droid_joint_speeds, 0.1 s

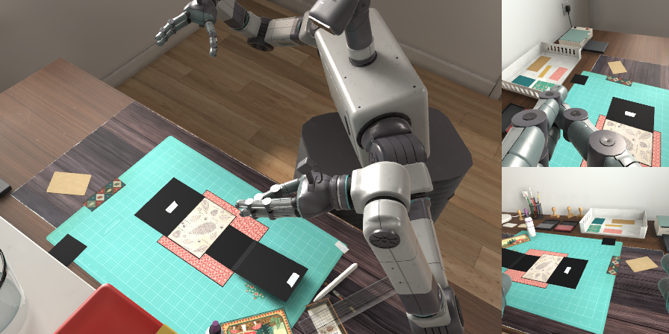R joints 51 47 2 120 -80 69 -114, 578 -165 274, 44 85 -28, 89 -46 0, 126, tips 0 -75 146, 12 74 147, -12 74 147. L joints 16 63 61 127 -84 82 -95, 506 382 330, 84 -35 -42, -42 -90 -9, 0, tips 0 -21 142, 12 -25 158, -12 -25 158. Torso joints 68. Camera 659 868 1029, -18 -61 -77, -98 18 8

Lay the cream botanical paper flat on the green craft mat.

[0.00, 0.00, 0.00, 0.00, 0.00, 0.00, 0.00, 0.00, 0.000, 0.000, 0.000, 0.000, 0.000, 0.000, 0.000, 0.000, 0.000, -0.10, 0.09, -0.29, 0.10, -0.12, -0.14, -0.55, 1.00, 0.000, 0.006, -0.012, 0.000, -0.014, 0.004, 0.000, -0.014, 0.004, 0.000]
